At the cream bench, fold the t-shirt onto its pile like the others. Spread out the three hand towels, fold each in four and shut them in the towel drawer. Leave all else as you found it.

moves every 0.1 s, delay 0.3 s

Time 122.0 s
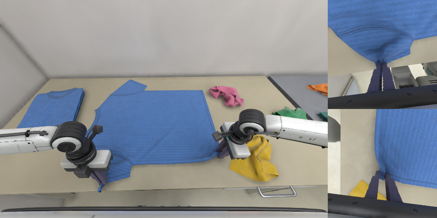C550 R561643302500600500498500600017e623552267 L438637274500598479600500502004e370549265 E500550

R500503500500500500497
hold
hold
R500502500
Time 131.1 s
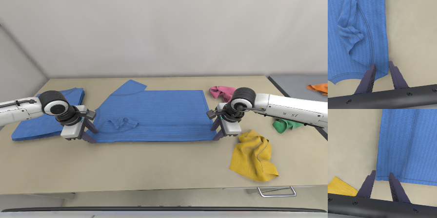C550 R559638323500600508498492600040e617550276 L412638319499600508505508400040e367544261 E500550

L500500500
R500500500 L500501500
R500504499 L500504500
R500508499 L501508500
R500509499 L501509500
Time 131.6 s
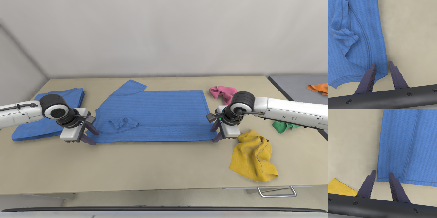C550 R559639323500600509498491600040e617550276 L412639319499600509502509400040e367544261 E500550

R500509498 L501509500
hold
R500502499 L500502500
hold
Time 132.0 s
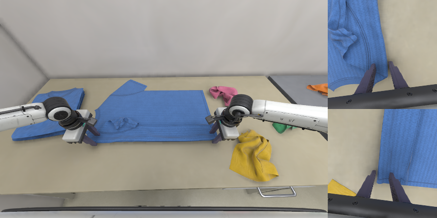C550 R559643323500600509498491600040e617552276 L412643319499600509502509400040e367545262 E500550

hold
R500502502499500500493 L500501502500500500494
R500502504499500500486 L500501504500500500487
R500502505 L500501505
R500502505501500500479 L500501505500500500480
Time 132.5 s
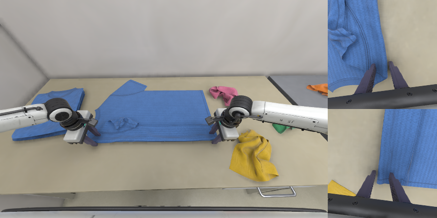C550 R559643323500600508498492600041e617552276 L412643319499600509502509400040e367546262 E500550

R500502505 L500501504
R500503502499500500490 L500501503500500500490
R500502502499500500490 L500501502500500500490
L500502502500500500492
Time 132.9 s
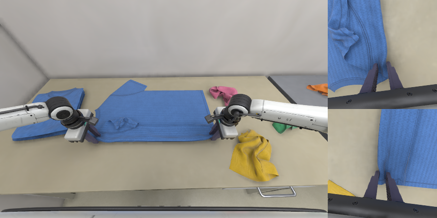C550 R559643325500600509498491600019e616552277 L412643321499600509502509400021e368546263 E500550

R501503501500500500496 L500502501
R501503501500500500496 L499502501499500500497
hold
L500502500500500500503
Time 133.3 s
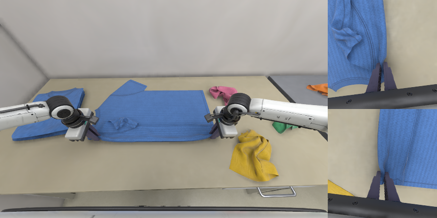C550 R559643326500600509498491600009e616552277 L413643322500600509502509400005e368546264 E500550

L500502500
hold
R500501501 L500500501
hold
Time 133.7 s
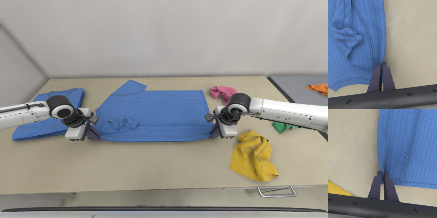C550 R559643326500600509498491600009e616552277 L413643323500600509502509400005e368546264 E500550

R500501500 L500501500
hold
hold
R501501499499500500500 L500501499499500500495
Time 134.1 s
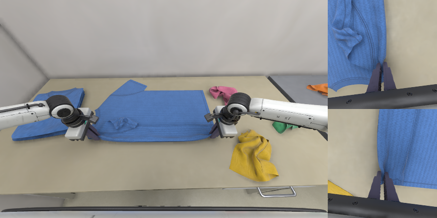C550 R558642326500600509498491600009e616552277 L413642322500600509502509400007e368546264 E500550

R501500497498500500500 L499500497498500500500
R501498493496500500500 L499498493496500500500
R501497490495500500500 L499497490495500500500
R501498486495500500500 L500498486495500500500
R501499482495500500500 L500499483495500500500
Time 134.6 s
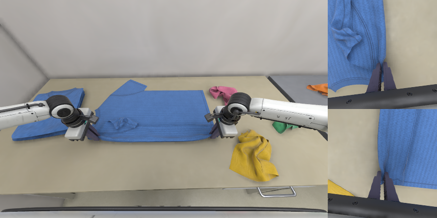C550 R559642325500600507498493600009e616552277 L412642321500600507502507400004e368546263 E500550

R501500478495500500500 L500500478495500500500
R501500474495500500500 L500501475496500500500
R501500470496500500500 L500501471496500500500
R501500470496500500500 L500500471495500500500
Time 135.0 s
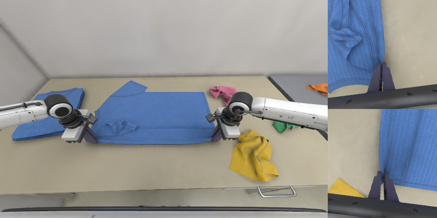C550 R559641317500600499498501600008e617551275 L412641313500600499502499400004e367545261 E500550

R500500481 L500500481
R500501494
R500501499
hold
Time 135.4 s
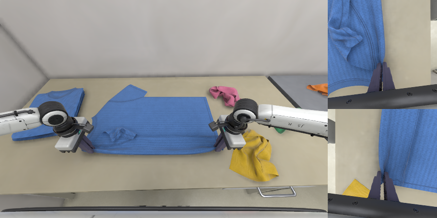C550 R560641306500600494498506600008e620551272 L412641303500600494502494400004e365545257 E500550

hold
hold
hold
R499500491 L499500490
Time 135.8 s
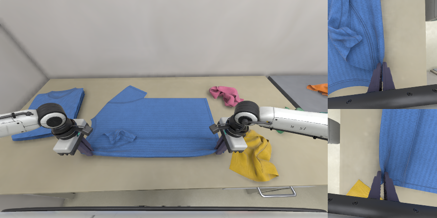C550 R560642305500600493498507600008e620551271 L412641302500600493502493400004e365545256 E500550

R498500481 L498500479501500500500
R497500477501500500500 L498500474
R497500477 L498500475
R497500477501500500500 L497501476500500500500
R497500477 L497501476
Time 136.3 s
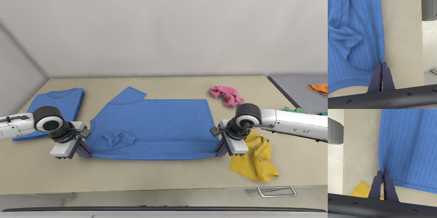C550 R559641300500600494498506600008e622551269 L412641296500600495502495400004e363544250 E500550

R498500478 L498500476501500500500
R498501478501500500500e503498494 L498500476
R497501477 L497500476
R497500479 L497500478500500500500
